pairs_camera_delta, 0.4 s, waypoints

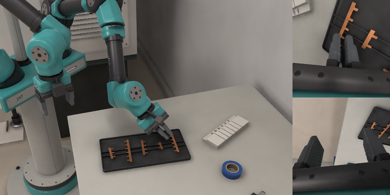R -272 21 1009, 0 82 58, 80 -35 49, 75. L 70 122 1137, 65 69 31, -73 68 4, 8. Camera 798, 0 -82 -58

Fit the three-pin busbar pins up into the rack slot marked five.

R: position x=+44 y=+40 z=+21 rotation rx=+0.9 ry=+30.9 rz=+21.5 grip=-1 | L: position x=+17 y=-29 z=-13 rotation rx=-5.2 ry=-6.4 rz=+8.4 grip=+22
